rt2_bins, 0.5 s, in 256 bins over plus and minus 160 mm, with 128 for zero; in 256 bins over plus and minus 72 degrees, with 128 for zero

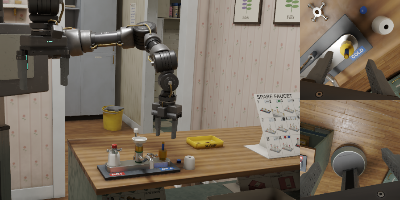R 598 -157 398, 0 0 -100, 0 -100 0, 110. L 552 421 140, 1 0 -100, 99 13 1, 60. Base. Camera 1433 -717 550, -64 75 -19, 76 65 4

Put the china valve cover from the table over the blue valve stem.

0 128 128 128 128 128 128 0 171 177 91 127 128 141 115 128 128 128
